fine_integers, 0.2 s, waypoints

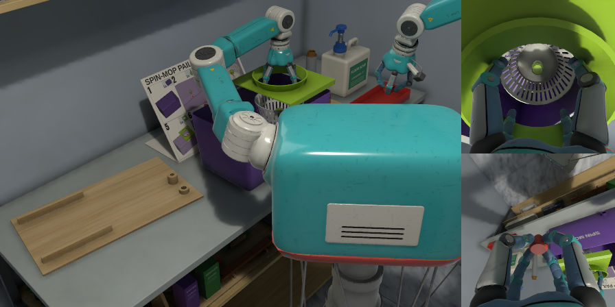R 381 -95 309, 26 12 -96, 30 93 20, 21, tips 0 -17 122, 18 0 122, 0 17 122, -17 0 122. L 548 216 234, 0 0 -100, 74 -67 0, 120, tips 0 66 124, 67 0 124, 0 -68 124, -68 0 124. Base. Camera -936 163 961, 82 13 -55, 12 -99 -5
38109,-9534,30906,4795,28518,2409,2088,0,-1701,12219,1787,0,12249,0,1727,12235,-1660,0,12221,54844,21594,23352,28729,12674,32,12023,0,6597,12376,6674,0,12416,0,-6767,12383,-6757,0,12394,0,0,0

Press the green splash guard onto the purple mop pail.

38135,-9529,30875,4808,28602,2374,586,200,1001,10317,-2211,-500,8750,1000,-1672,9635,1240,-700,10220,54830,21619,23420,28715,12667,45,12610,0,7606,11967,9871,0,10515,0,-9065,11183,-9059,0,11092,-19,3,-3
